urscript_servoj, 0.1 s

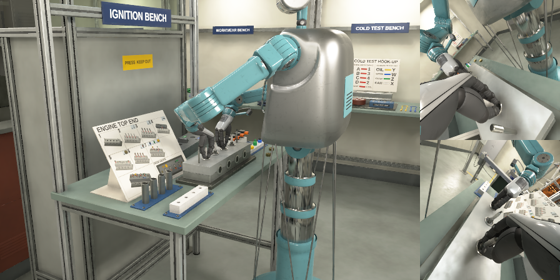R joints 46 31 -75 101 59 -51 -16, 367 -24 106, 0 -1 -100, 20 98 -1, 4, tips 14 36 124, 24 57 126, 6 52 125. L joints 47 45 -71 96 91 -60 -67, 363 148 106, 0 1 -100, 23 97 1, 5, tips 16 -36 124, 23 -53 125, 6 -59 125. Torso joints 450. Base. Camera -393 1513 572, 46 -85 -25, -88 -48 0
servoj([0.8082, 0.5379, -1.3170, 1.7596, 1.0362, -0.8919, -0.2793]) # right
rq_move(245) # right
set_thumb([0.014, 0.036, 0.124]) # right
set_index([0.024, 0.057, 0.126]) # right
set_middle([0.006, 0.052, 0.125]) # right
servoj([0.8208, 0.7802, -1.2427, 1.6741, 1.5916, -1.0500, -1.1614]) # left
rq_move(241) # left
set_thumb([0.016, -0.036, 0.124]) # left
set_index([0.023, -0.053, 0.125]) # left
set_middle([0.006, -0.059, 0.125]) # left
set_torso([0.450])
set_base([0.000, 0.000, 0.0000])

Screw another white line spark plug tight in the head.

servoj([0.6282, 0.5211, -1.2142, 1.9113, 0.5193, -1.0232, 0.3478]) # right
rq_move(255) # right
set_thumb([0.017, 0.045, 0.121]) # right
set_index([0.023, 0.050, 0.124]) # right
set_middle([0.006, 0.051, 0.124]) # right
servoj([0.9157, 0.6402, -1.2846, 1.4879, 1.6899, -1.3430, -1.5893]) # left
rq_move(255) # left
set_thumb([0.016, -0.045, 0.121]) # left
set_index([0.022, -0.049, 0.123]) # left
set_middle([0.006, -0.053, 0.123]) # left
